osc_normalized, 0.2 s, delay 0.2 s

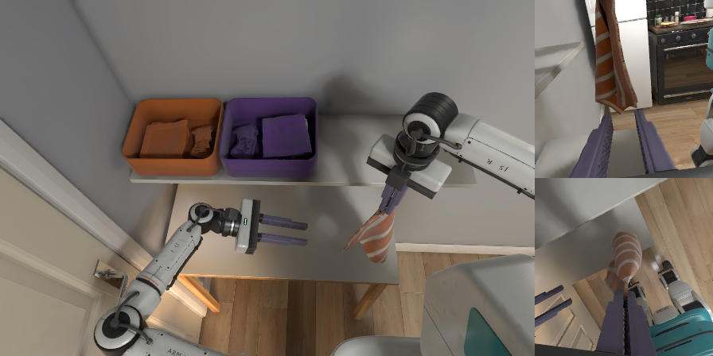R 409 31 1227, -7 5 -100, -57 -82 0, 3. L 411 210 1052, 0 -95 -31, -100 0 0, 31. Base. Camera 61 202 1923, 51 11 -86, 6 -99 -8

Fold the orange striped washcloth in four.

[0.000, 0.000, 0.000, 0.000, 0.000, 0.000, 0.92, 0.000, 0.000, 0.000, 0.000, 0.000, 0.000, 0.51, 0.000, 0.000, 0.000]
